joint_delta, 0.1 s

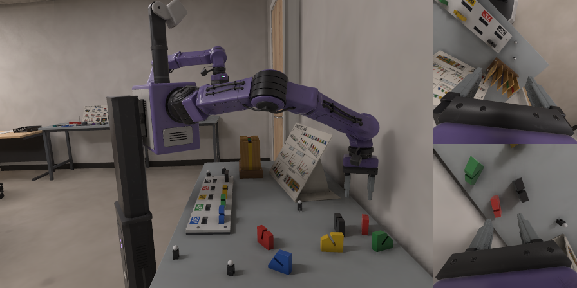R joints 119 68 34 75 88 78 114, 500 -544 117, 0 1 -100, -66 75 1, 54. L joints 153 47 56 116 98 109 -159, 386 175 408, 0 0 -100, 0 100 0, 94. Torso joints 819. Base. Camera -276 -1160 472, 42 89 -19, 90 -43 -5

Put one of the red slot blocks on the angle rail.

R423474520421553460475500 L501501499500500501499500 B500500500
